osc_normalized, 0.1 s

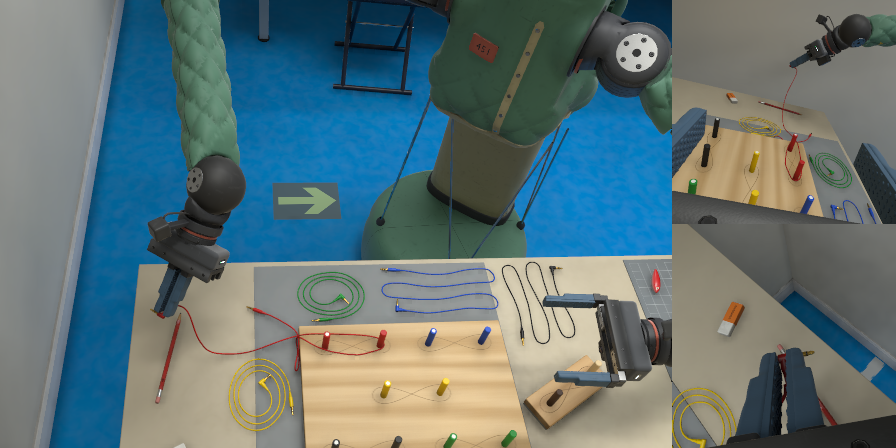R 1028 -190 182, 69 3 -72, 5 -100 0, 6. L 771 343 252, 50 -86 -7, -86 -51 6, 110. Camera 1390 243 1122, -55 -26 -79, -53 85 9

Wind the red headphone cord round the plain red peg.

[-0.054, 0.126, -0.037, -0.005, -0.001, 0.033, 0.99, 0.000, 0.000, 0.000, 0.000, 0.000, 0.000, -1.00]
